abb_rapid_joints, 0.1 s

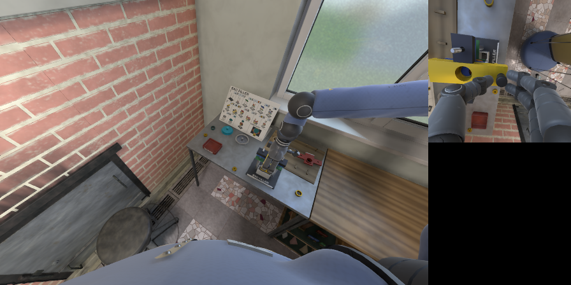R joints 99 54 -116 131 -70 -7 12, 544 -271 1009, -1 4 -100, -88 47 2, 25, tips 0 -24 177, 15 23 178, -15 23 178. Torso joints 858. Base. Head 2 50. Camera 133 -5 1669, 64 3 -77, 4 -100 0
MoveAbsJ [99.0,53.6,-116.1,130.9,-70.4,-7.5,12.4], vmax, fine, tool0;
g_MoveTo 24.7;
Set_thumb [0.0,-24.2,176.6];
Set_index [15.2,23.1,178.5];
Set_middle [-15.2,22.8,178.5];
Set_torso [857.9];
Set_base [0.0,0.0,0.0];
Set_head [2.0,50.0];

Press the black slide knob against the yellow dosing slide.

g_MoveTo 25.0;
Set_thumb [0.0,-24.3,176.6];
Set_index [15.2,23.3,178.4];
Set_middle [-15.2,22.9,178.4];
